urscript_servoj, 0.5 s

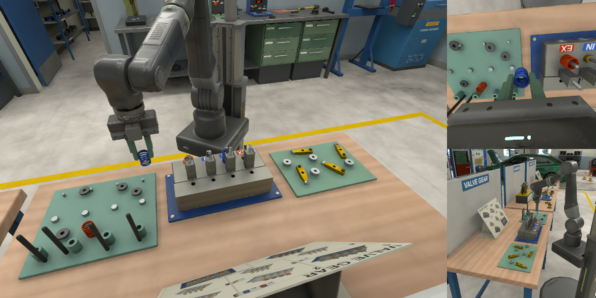R joints -13 21 91 0 68 -28, 488 29 162, 0 0 -100, -65 76 0, 29. Torso joints 425. Base. Camera 819 437 561, -70 -34 -63, -43 90 -1
servoj([-0.2212, 0.3640, 1.5868, -0.0022, 1.1872, -0.4906])
rq_move(188)
set_torso([0.425])
set_base([0.000, 0.000, 0.0000])

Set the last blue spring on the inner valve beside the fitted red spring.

servoj([-0.5415, 0.1763, 1.6934, 0.0069, 1.2723, -0.1624])
rq_move(196)
